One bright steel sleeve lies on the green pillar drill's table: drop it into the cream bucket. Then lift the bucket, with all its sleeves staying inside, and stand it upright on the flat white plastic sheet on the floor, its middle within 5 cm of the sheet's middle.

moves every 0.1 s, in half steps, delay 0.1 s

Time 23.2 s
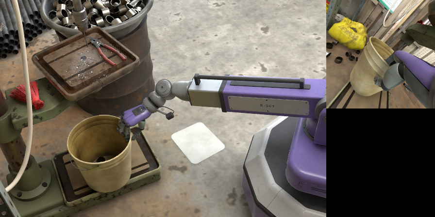C545 R449804520470594485416466458010t515533622i521560622m504556623r487556619l472579607e509762534

Rt500504500i500504501l500496501
Rt500504500l500495501
Rt499504500r500501500l500495500
Rt499504500l500495500
Rt500504500l500501500
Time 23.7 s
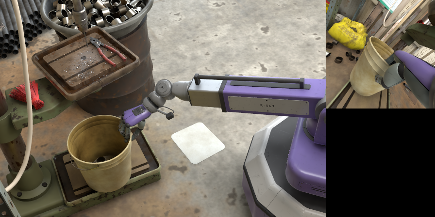C545 R449804520470594485416466458006t515539622i521564623m504556623r487557619l472572608e509762534

Rt500504500l500503500
Rt500504500
Rt501507497i500495499m500497499l500499500
Rt503522488i499486496m500493497r500498499
R500492500t506534477i499478493m501488494r501496498l500497500
R500480500t507536474i499481493m501486493r501495498l501496500
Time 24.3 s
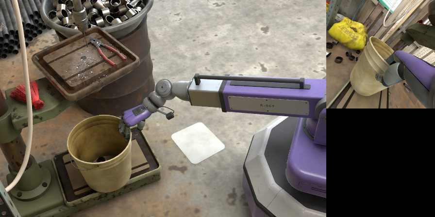C545 R449804520470594485416466458000t515543621i521558622m504556623r487557619l472573608e509762534

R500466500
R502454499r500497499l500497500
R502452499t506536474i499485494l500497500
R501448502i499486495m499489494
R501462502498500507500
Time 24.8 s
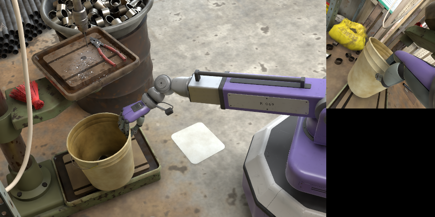C545 R449797520472595485415468458000t516543621i521556621m506554623r488555618l473569608e508754534

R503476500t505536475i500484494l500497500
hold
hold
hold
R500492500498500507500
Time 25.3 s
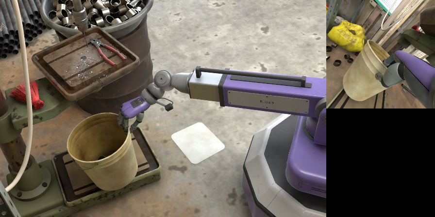C545 R449794520471595485415468458000t517543621i523558622m504554622r488555618l473566608e509753534

hold
R508490507496500508500
R520484517
R537478532498498507500t503536476r501497499l500498500
R552474546
